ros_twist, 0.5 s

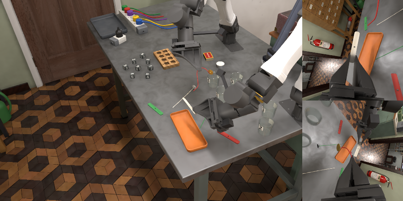R 399 138 201, 22 70 -68, 38 59 72, 0. L 456 260 126, 73 -42 -54, -64 -16 -75, 14. Camera 748 987 828, -15 -75 -64, -96 26 -9

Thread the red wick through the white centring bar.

right_twist: {linear: {x: 0.003, y: 0.012, z: 0.018}, angular: {x: 0.14, y: 0.17, z: -0.12}}
right_gripper: {position: 0.000}
left_twist: {linear: {x: 0.012, y: -0.029, z: 0.023}, angular: {x: 0.04, y: -0.19, z: -0.10}}
left_gripper: {position: 0.011}
